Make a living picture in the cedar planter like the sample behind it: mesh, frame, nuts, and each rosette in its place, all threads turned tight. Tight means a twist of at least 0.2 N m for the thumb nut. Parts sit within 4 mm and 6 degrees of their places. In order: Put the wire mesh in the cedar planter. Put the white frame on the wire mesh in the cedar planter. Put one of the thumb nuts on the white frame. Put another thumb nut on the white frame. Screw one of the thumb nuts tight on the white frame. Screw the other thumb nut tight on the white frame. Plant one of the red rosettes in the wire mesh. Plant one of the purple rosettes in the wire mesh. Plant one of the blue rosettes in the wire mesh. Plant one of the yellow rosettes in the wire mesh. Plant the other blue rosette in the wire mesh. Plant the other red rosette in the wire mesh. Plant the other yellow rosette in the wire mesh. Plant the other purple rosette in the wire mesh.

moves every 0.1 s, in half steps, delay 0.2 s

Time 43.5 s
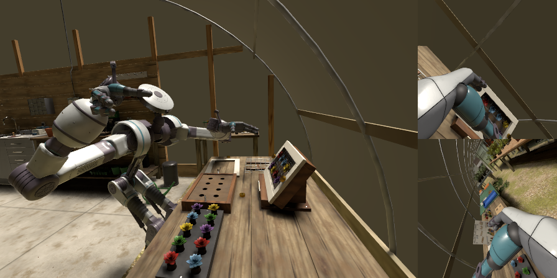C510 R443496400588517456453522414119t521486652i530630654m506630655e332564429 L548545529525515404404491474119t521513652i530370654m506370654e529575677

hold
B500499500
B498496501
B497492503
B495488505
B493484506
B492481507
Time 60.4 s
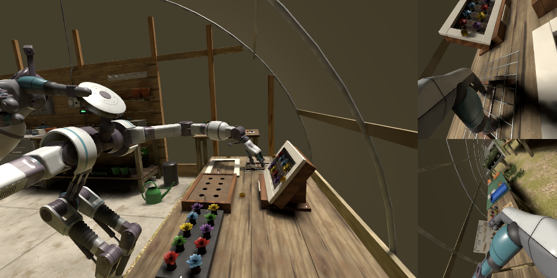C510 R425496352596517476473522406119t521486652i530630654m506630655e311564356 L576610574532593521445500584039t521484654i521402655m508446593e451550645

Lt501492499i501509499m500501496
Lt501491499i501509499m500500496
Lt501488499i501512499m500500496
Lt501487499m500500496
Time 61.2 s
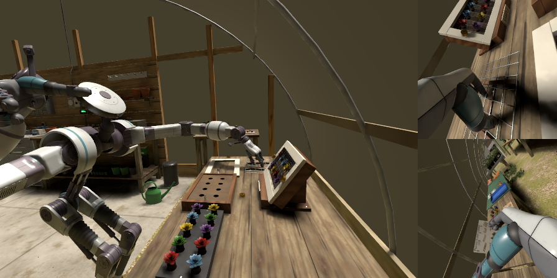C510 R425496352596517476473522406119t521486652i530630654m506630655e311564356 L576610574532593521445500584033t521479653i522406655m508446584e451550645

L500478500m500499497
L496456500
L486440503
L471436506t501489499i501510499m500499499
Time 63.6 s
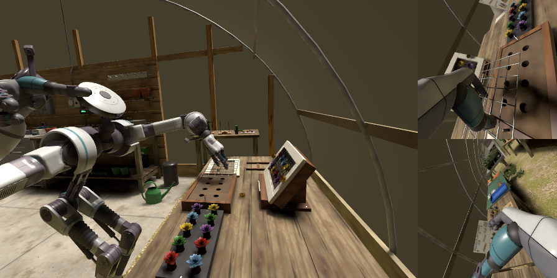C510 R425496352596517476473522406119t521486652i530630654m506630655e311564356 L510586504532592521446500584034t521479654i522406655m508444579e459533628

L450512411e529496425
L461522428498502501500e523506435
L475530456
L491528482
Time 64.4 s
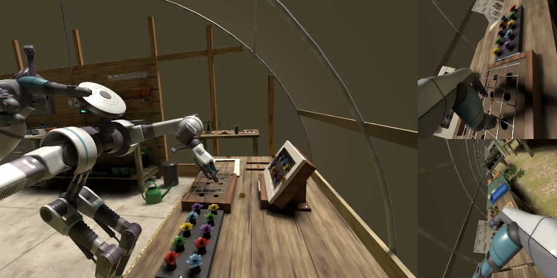C510 R425496352596517476473522406119t521486652i530630654m506630655e311564356 L498593483532593520446501584034t521479654i522406655m508444579e466535610

L500500500
hold
L502502499501498502500
L504506498500498504500
L504510498498498505500
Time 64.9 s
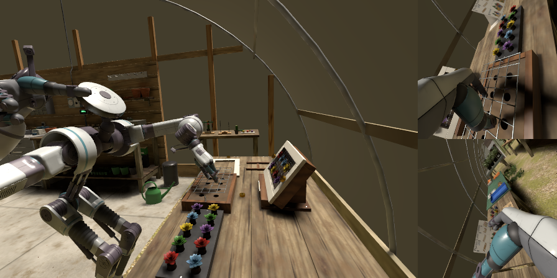C510 R425496352596517476473522406119t521486652i530630654m506630655e311564356 L498593483532593520446500584034t521479654i522406655m508444579e466535609

L504514500498498505500
L503516501
L500520500
L499520498
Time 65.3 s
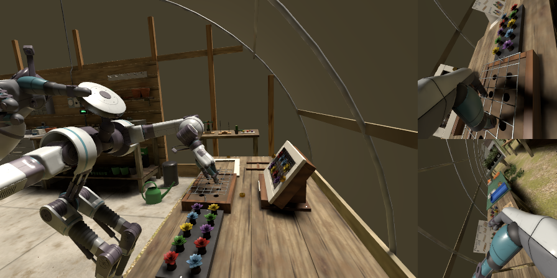C510 R425496352596517476473522406119t521486652i530630654m506630655e311564356 L499596483528594520445499583034t521479654i522406655m508444579e466537609

L499520498t499492499
L500512500e500500500
L500506500
hold
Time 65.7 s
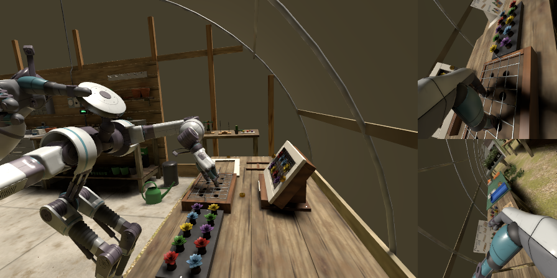C510 R425496352596517476473522406119t521486652i530630654m506630655e311564356 L499600482528594520445499583034t521479653i522406655m508444579e467539609

Lt501496499
Lt501499500i500499500
Lt501501500i500498500m500501503
L500506500t501503500i500497500m500501504
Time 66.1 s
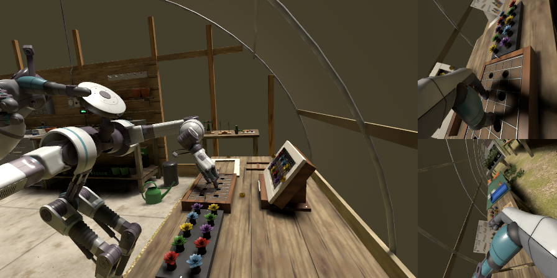C510 R425496352596517476473522406119t521486652i530630654m506630655e311564356 L499600482528594520445499583022t521471652i522413654m508444579e467538609

L499506498500498500500m500501506
Lt501502501i500498501m500501505
Lt501503501i500498501m500501504
L500504500t500506501i499495500m500500505
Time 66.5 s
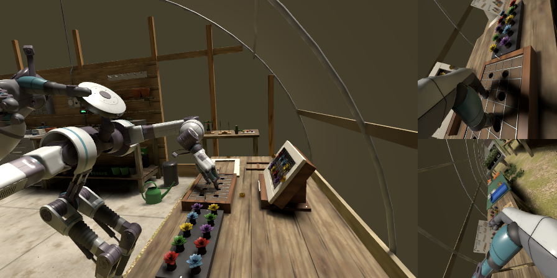C510 R425496352596517476473522406119t521486652i530630654m506630655e311564356 L498600482528594520444499583026t521474652i522410654m508445585e467539608

Lt500509501i499492500m500500506
Lt501509500i500492500m500500505
Lt502507500i500495500
hold
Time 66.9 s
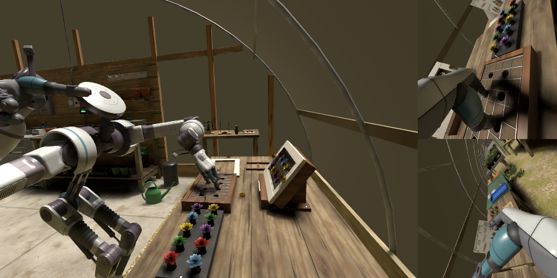C510 R425496352596517476473522406119t521486652i530630654m506630655e311564356 L498601482528594520444499583037t520482653i521402655m508446592e467539608

Lt500501500
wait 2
L500498500t500499500
L500488500
L500474500
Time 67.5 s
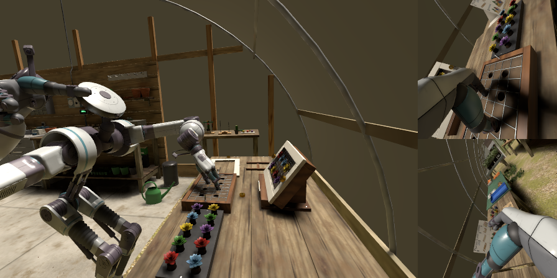C510 R425496352596517476473522406119t521486652i530630654m506630655e311564356 L498601482528594520444499583041t521485653i521400655m508446593e467539608

L500462500
L500456500
L500456500e496472502
L500462500
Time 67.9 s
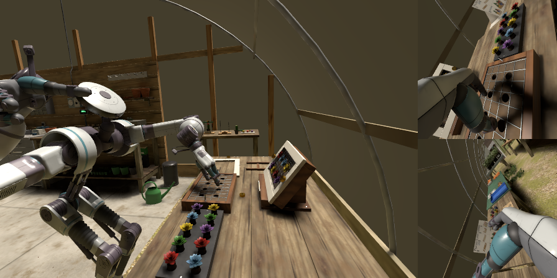C510 R425496352596517476473522406119t521486652i530630654m506630655e311564356 L498593482528594520444499583041t521484653i521400655m508446593e466536609

L500478500
L500492500
hold
hold
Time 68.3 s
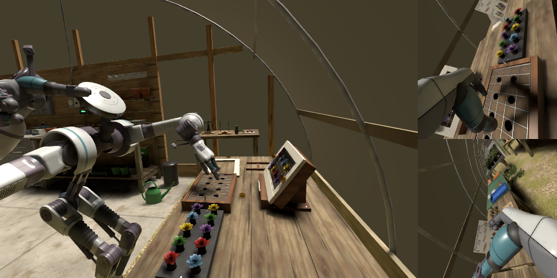C510 R425496352596517476473522406119t521486652i530630654m506630655e311564356 L498588482528594520444499583041t521484653i521400655m508446593e466532609

hold
Lt500503501i501495501m500500506
Lt500512501i504488501m499495525
Lt500521500i508478500m498469550
Lt500521499i509481500m500441552
Lt500518497i508484498m502432533
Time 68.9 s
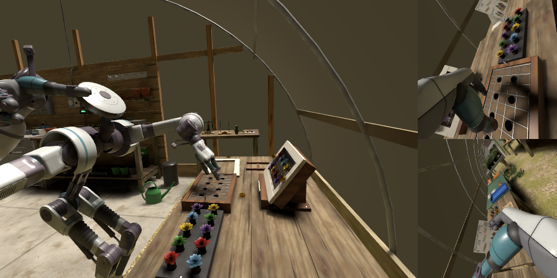C510 R425496352596517476473522406119t521486652i530630654m506630655e311564356 L498588482528594520444499583053t521492654i524391656m508445610e466532609

Lt500510498i505492498m502460510
Lm501478501
hold
hold
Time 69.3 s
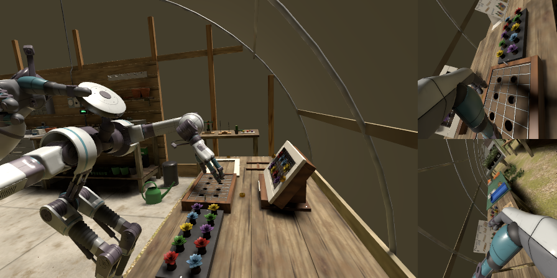C510 R425496352596517476473522406119t521486652i530630654m506630655e311564356 L498588482528594520444499583118t521513652i533372654m509377655e466532609

L500480500
L499462507
L498454528496494502500
L498466553496488505500t500498500i500499499m500502499e483486547
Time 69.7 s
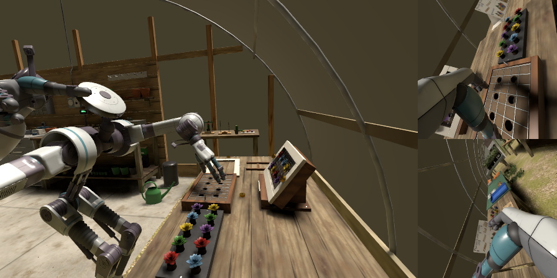C510 R425496352596517476473522406119t521486652i530630654m506630655e311564356 L499585482528594520444499583119t521514652i533375655m509370655e466531609

L501484580494482505500t500495501i500502499m500505499e477496570
L501504598491476505500t500492501i500505499m500508500e467508589
L499516608490474507500t500491501i500507499m500510500e461516596
L499514608492474506500t500490500i500508499m500511500e456516594
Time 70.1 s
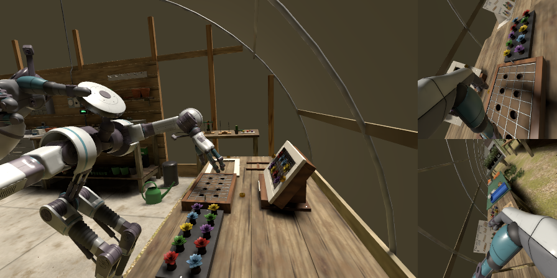C510 R425496352596517476473522406119t521486652i530630654m506630655e311564356 L498580495524595519436501577114t521510652i533378656m509374654e461530623

L499516608492474506500t500489500i500509500m500511500e452522592
L498516606492474506500t500489500i500510500m500510500e449524589
L498516606492476506500t500489500i500511500m500510500e443522587
L499516608492476506500t500489500i500511500m501511500e438522586
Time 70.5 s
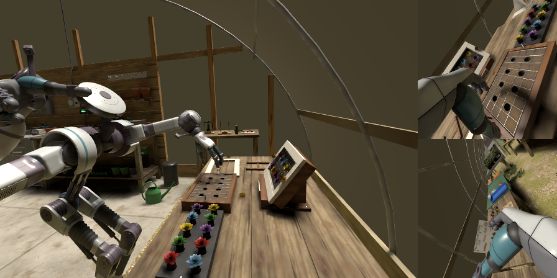C510 R425496352596517476473522406119t521486652i530630654m506630655e311564356 L498583518516597515422503563089t522497653i533389655m509387654e450535644

L499516608492474506500t500489500i500505500m501511500e434516581
L498514606492474506500t500496500i500505500m500505500
L498514606492474506500t500497500i500504500m500505500
L498520606492474506500t500497500
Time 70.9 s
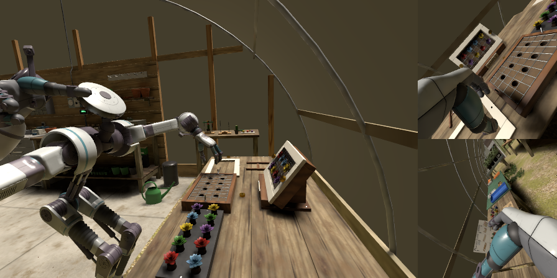C510 R425495352596517476473522406119t521486652i530630654m506630655e310564356 L497587541510599511412504547063t522484653i533400655m509401654e436539662

L501516607491476505500t500499500i500501500m500501500
L501516607490476507500t500495500i500503500m500503500
L498524602490474507500t500499500i500501500m500501500
L498532589492476506500t500496500i500502500m500502500
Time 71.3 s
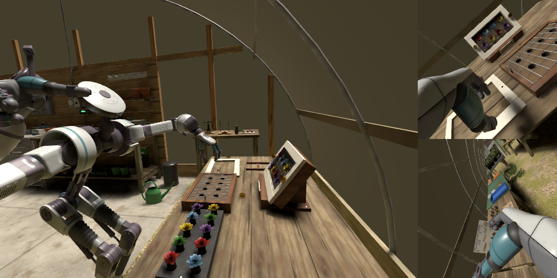C510 R425496352596517476473522406119t521486652i530630654m506630655e310564356 L497590564504600505405503530058t522482653i533403655m509403654e419544676

L499544564496484505500t500501500i501499500m500499500
L499550538498492501500
L500548518i500499500
L501536506e494500505
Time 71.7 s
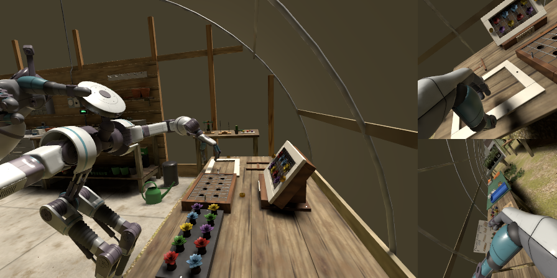C510 R425496352596517476473522406119t521486652i530630654m506630655e310564356 L496598580500600500401500516054t522479653i534405655m509405654e407548683

L501518502
L500504500
hold
hold
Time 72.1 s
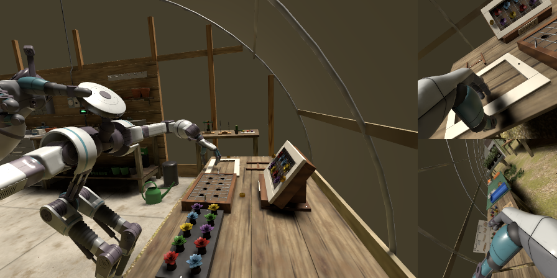C510 R425496352596517476473522406119t521486652i530630654m506630655e311564356 L496604582500600500401500515056t522481653i533404655m509404654e407548684

hold
L499504498
L497508499
L497510499501498502500
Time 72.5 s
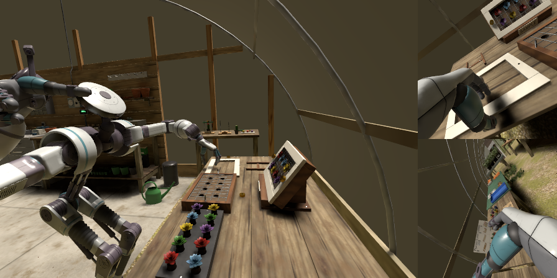C510 R425496352596517476473522406119t521486652i530630654m506630655e311564356 L496605582500600500401500515056t522481653i533404655m509404654e407548684

L498510501
L500510500
L500510500
L500510500
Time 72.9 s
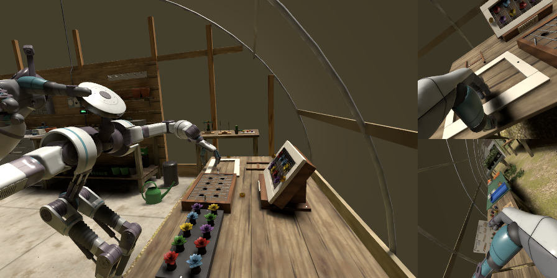C510 R425496352596517476473522406119t521486652i530630654m506630655e311564356 L496607582499600500401499515056t522481653i533404655m509404654e407548684

L500510500
L500510500
L500510500
L500512500
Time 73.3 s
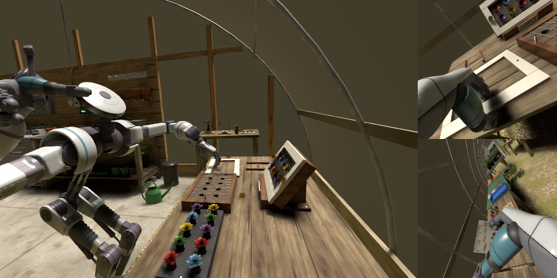C510 R425496352596517476473522406119t521486652i530630654m506630655e311564356 L496609582499600500401499515056t522481653i533404655m509404654e407549684

L500512500
L500500500
hold
hold
